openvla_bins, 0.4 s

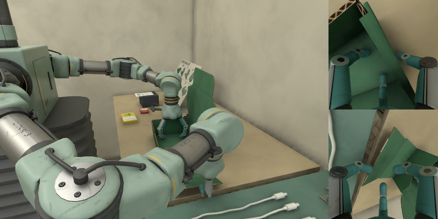R 100 195 603, -5 65 76, -14 -76 64, 48, tips 0 -33 133, 27 16 132, -27 16 132. L 35 112 937, 3 93 36, -17 -35 92, 70, tips 0 41 143, 41 -16 143, -37 -22 144. Base. Camera 441, -3 -94 -34

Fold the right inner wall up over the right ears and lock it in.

125 108 135 149 125 131 80 128 129 127 128 128 128 128 128 128 128 128 128 128 128 128 98 128 128 128 126 127 128 129 129 128 128 128 128
